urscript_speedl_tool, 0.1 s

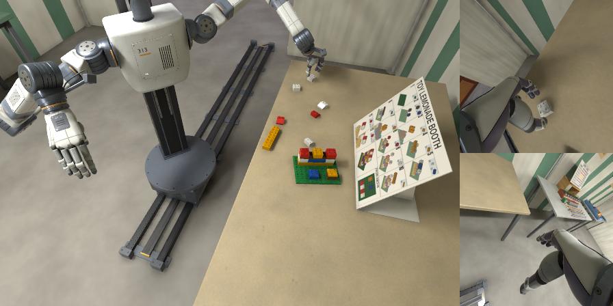R -409 565 485, 0 100 0, 44 0 -90, 96, tips 15 -12 123, 21 106 124, 4 106 125, -13 107 122, -28 104 102. L 388 789 1196, 0 100 0, -78 0 -62, 52, tips 15 -13 124, 23 -81 125, 6 -81 125, -10 -40 66, -21 -39 60. Base. Camera 838, -3 76 65, 100 3 0

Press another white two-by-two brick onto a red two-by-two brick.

speedl(in_tool([0.000, 0.000, 0.000, 0.00, 0.00, 0.00]), a=5) # right
rq_move(0) # right
set_thumb([0.000, 0.000, 0.000]) # right
set_index([0.000, 0.000, 0.000]) # right
set_middle([0.000, 0.000, 0.000]) # right
set_ring([0.000, 0.000, 0.000]) # right
set_little([0.000, 0.000, 0.000]) # right
speedl(in_tool([0.000, 0.000, 0.051, 0.00, 0.00, 0.00]), a=5) # left
rq_move(123) # left
set_thumb([0.000, -0.024, 0.000]) # left
set_index([0.000, 0.025, 0.000]) # left
set_middle([0.000, 0.029, 0.001]) # left
set_ring([0.000, 0.000, 0.000]) # left
set_little([0.000, 0.000, 0.000]) # left
set_base([0.000, 0.000, 0.00])
